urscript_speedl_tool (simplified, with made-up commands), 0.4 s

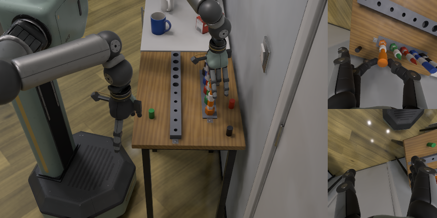R -126 895 764, 0 100 0, 25 0 97, 126, tips 0 -75 145, 23 74 147, 0 74 147, -23 74 147. L 181 966 1067, 0 100 0, -23 0 97, 18, tips 0 19 144, 23 -84 143, 0 -16 146, -23 -78 145. Base. Camera 1156, -1 73 69, 100 1 0

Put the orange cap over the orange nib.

right: speedl(in_tool([0.000, 0.000, 0.000, 0.00, 0.00, 0.00]), a=5)
right: rq_move(0)
right: set_thumb([0.000, 0.000, 0.000])
right: set_index([0.000, 0.000, 0.000])
right: set_middle([0.000, 0.000, 0.000])
right: set_ring([0.000, 0.000, 0.000])
left: speedl(in_tool([-0.003, 0.001, 0.011, 0.04, 0.03, 0.00]), a=5)
left: rq_move(248)
left: set_thumb([0.000, 0.000, 0.000])
left: set_index([0.000, 0.000, 0.000])
left: set_middle([0.000, 0.000, 0.000])
left: set_ring([0.000, 0.000, 0.000])
set_base([0.000, 0.000, 0.000])
